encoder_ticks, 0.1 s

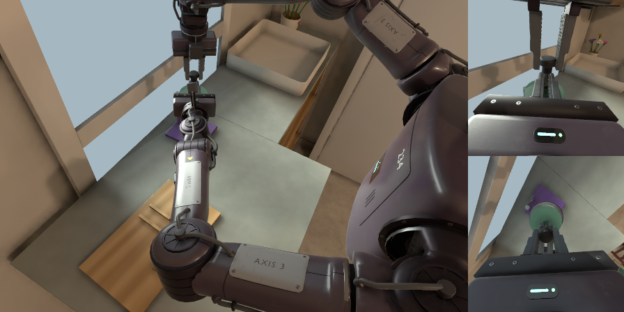R joints 115 9 -136 47 -77 46 -6, 646 -197 241, -1 0 -100, -77 -64 1, 26. L joints 71 13 -99 73 14 -4 -103, 644 -195 205, 55 -83 -9, -83 -56 0, 7. Torso joints 786. Base. Camera 269 407 757, 21 -60 -77, -88 -46 12
3352,2145,505,2582,1172,2570,1980,26,2856,2200,917,2881,2212,2002,871,7,786,0,0,2048

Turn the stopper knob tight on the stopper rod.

3351,2147,515,2581,1166,2560,2267,0,2857,2201,917,2883,2212,2000,870,0,784,0,0,2048
